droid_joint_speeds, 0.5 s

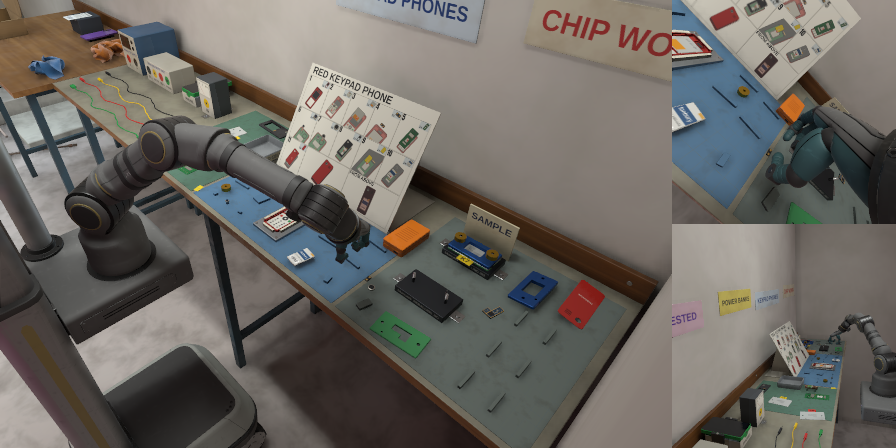R joints 54 44 -24 61 54 77 -86, 360 -436 84, -1 7 -100, 100 6 0, 12, tips 14 22 90, 14 57 92, 5 36 62. Torso joints 474. Base. Camera -132 -887 704, 55 55 -63, 71 -70 1

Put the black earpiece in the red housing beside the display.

[0.00, -0.01, 0.00, 0.02, 0.00, 0.00, 0.00, 0.85, 0.000, 0.000, 0.000, 0.000, 0.000, 0.000, 0.000, 0.000, 0.000, 0.000, 0.036, -0.095, -0.011]
